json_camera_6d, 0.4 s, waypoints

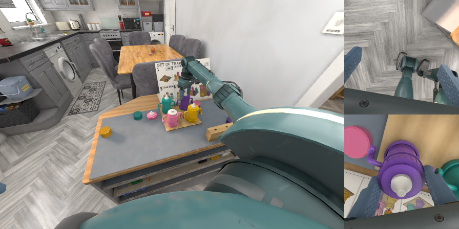R 85 -122 747, -1 75 66, -65 49 -57, 61. L -460 205 244, 0 76 65, 71 -46 53, 110. Base. Head -38 41. Camera 513, 0 -75 -66
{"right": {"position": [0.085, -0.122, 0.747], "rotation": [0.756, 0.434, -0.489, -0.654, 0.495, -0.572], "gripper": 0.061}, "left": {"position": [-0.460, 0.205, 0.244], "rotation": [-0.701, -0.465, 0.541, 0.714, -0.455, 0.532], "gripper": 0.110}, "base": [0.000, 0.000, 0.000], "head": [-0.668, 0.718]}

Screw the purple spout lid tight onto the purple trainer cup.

{"right": {"position": [0.085, -0.122, 0.747], "rotation": [0.755, 0.430, -0.495, -0.655, 0.492, -0.573], "gripper": 0.073}, "left": {"position": [-0.459, 0.203, 0.244], "rotation": [-0.699, -0.465, 0.543, 0.715, -0.451, 0.534], "gripper": 0.110}, "base": [0.000, 0.000, -0.001], "head": [-0.666, 0.718]}
